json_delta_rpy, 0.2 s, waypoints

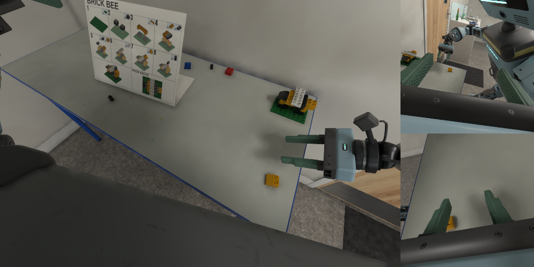R 443 -165 92, 16 82 -55, 98 -19 0, 58. L 377 323 370, -13 -99 -7, -99 13 0, 110. Base. Camera 210 18 450, 52 14 -84, 26 -97 0

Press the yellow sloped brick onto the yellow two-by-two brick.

{"right": {"position": {"x": -47.9, "y": 5.3, "z": -12.0}, "rotation": {"roll": -0.1, "pitch": 0.5, "yaw": 6.5}}, "left": {"position": {"x": -0.2, "y": -0.2, "z": 0.2}}, "base": {"forward": 0.1, "left": 0.2, "turn_left": 0.0}}
